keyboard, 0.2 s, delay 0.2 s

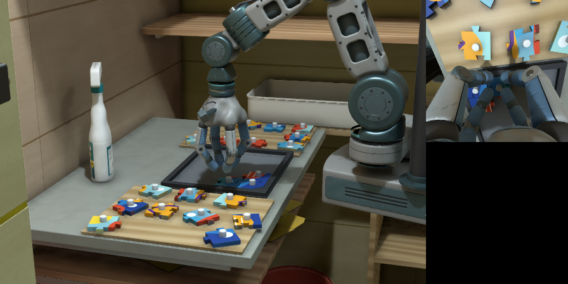R 16 533 1532, 1 100 0, -33 0 94, 24, tips 0 -22 158, 22 0 158, 0 22 158, -22 0 158. Base. Camera 614, 0 30 95, 100 2 0

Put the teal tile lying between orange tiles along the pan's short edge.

> a16 s47 e10 x1
